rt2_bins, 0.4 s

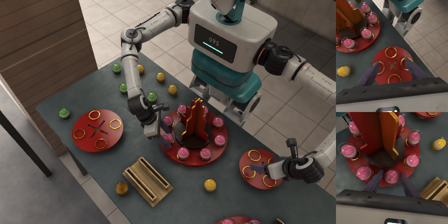R 473 54 831, -29 33 -90, 75 67 0, 64. L 311 417 864, -25 -47 -85, -88 47 0, 90. Base. Camera 914 458 1832, -44 -40 -80, -68 73 0

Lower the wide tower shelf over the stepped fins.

0 158 90 150 129 130 89 48 128 128 128 128 128 128 75 128 128 128
